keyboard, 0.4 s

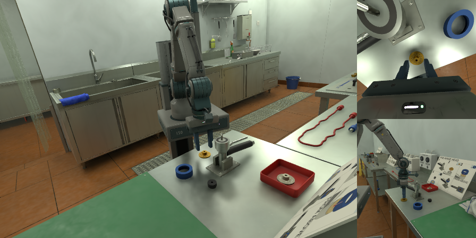R 54 383 679, 0 100 0, -97 0 -26, 40. Base. Camera 1205, -4 36 93, 99 11 0

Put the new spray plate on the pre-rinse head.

> f16
